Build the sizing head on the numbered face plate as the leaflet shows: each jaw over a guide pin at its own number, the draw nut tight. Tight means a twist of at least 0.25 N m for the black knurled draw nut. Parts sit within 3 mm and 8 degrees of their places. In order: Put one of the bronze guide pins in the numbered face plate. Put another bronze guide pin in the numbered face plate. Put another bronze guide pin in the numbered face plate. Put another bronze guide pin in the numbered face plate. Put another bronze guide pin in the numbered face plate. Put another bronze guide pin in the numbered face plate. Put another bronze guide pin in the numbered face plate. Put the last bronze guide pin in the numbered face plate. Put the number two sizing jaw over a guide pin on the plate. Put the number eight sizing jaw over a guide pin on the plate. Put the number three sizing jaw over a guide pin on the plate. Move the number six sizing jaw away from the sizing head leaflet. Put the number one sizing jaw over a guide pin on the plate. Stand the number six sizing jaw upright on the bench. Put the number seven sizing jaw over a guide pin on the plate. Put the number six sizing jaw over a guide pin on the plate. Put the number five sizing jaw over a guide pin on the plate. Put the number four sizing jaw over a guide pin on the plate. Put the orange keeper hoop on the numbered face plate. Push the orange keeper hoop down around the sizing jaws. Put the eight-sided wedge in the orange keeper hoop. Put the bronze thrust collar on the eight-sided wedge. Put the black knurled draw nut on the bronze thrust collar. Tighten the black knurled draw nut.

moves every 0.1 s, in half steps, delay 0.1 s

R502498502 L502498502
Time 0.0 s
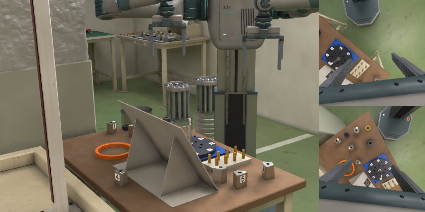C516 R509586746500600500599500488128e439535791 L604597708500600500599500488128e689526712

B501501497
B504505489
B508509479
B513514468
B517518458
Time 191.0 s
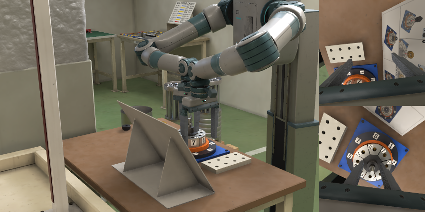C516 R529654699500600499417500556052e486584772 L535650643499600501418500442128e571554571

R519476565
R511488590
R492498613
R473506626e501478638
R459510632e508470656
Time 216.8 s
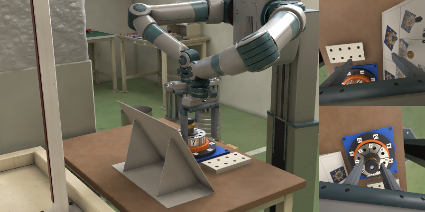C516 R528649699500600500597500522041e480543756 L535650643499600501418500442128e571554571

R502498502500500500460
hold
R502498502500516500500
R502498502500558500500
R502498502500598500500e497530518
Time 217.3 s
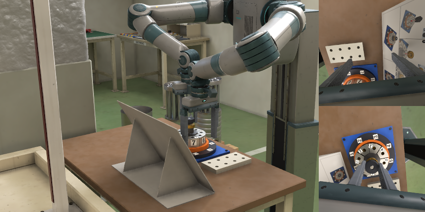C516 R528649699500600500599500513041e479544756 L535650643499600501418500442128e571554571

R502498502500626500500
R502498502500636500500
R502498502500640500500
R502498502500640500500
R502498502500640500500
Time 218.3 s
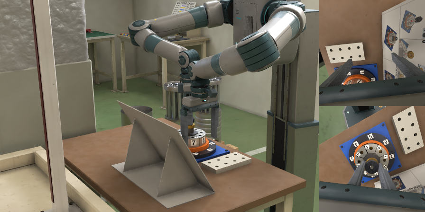C516 R529649698500600500477500403040e480564766 L535650643499600501418500442128e571554571

R500498504500640500500
R502498504500640500500e511548517
R502498504500642500500
R502498504500642500500
R502498504500640500500
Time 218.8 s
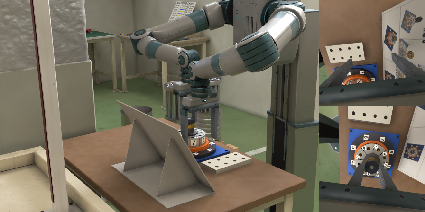C516 R528649698500600500403500476040e483575769 L534650643499600501418500442128e571554571

R502496504500640500500
R502496504500640500500
R502496504500642500500
R502496504500642500500e523552511
R502496504500642500500
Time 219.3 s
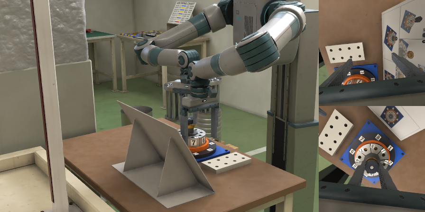C516 R528649698500600500421500561040e487587772 L534650643499600501418500442128e571554571

R502496504500640500500
R502496504500640500500
R504496504500640500500
R504496504500640500500
R504496504500640500500
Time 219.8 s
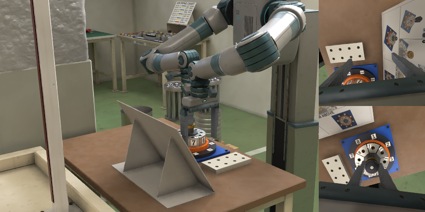C516 R528649698500600500508500600040e494599774 L534650643499600501418500442128e571554571

R504496504500624500500e536550502
R504496504500584500500
hold
hold
hold
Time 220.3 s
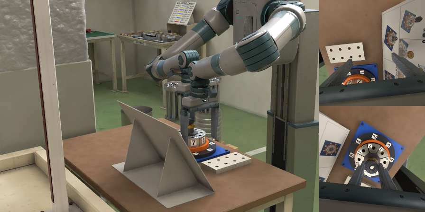C516 R528649699500600500560500580040e499606774 L535650643499600501418500442128e571554571

hold
R504496504500500500514
hold
R502496502500498500500
R502500500500486500500e484480501
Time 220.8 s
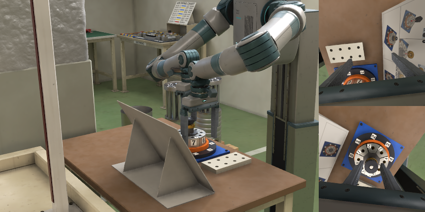C516 R529649699500600500560500580054e499606774 L535649643499600501418500443128e571554571

R500502500500470500500e470460502
R500502502500438500500
R500500502500404500500e458438500
R502498504500380498500
R502498504500368498500
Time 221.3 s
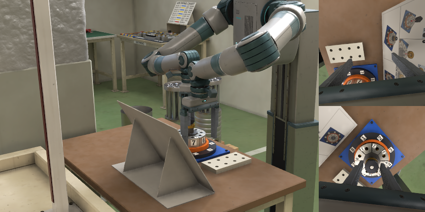C516 R528649698499600500518500598054e492596773 L535650643499600501418500442128e571554571

R502498504500364498500
R502498502500364500500
R500498502498364500500
R502498502500364498500e472438491
R500498504500362498500
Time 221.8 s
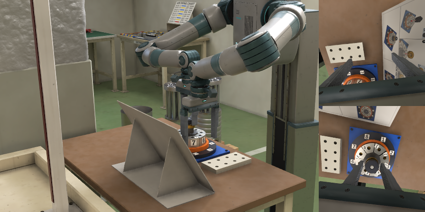C516 R529649699500600500423500563054e486585772 L535650643499600501418500442128e571554571

R502498504500362500500
R502498504500364500500e484456493
R502498502500366500500
R502496502500368498500
R500498502500366498500
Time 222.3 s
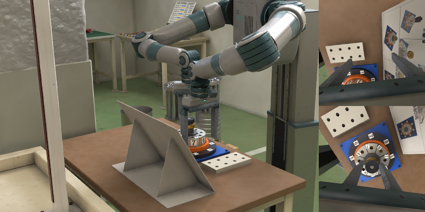C516 R529649699500600500402500482054e483574769 L535650643499600501418500442128e571554571

R500498502500364500500
R500498502500364500500
R502498502500364500500
R502498504500364498500
R502498504500362500500
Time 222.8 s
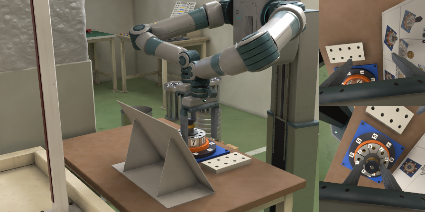C516 R529649699500600500467500405054e480565766 L535650643499600501418500442128e571554571

R502498504500362500500e493448480
R502498502500362500500
R500498502500364500500
R500498502500364500500
R500498504500364500500e499448478
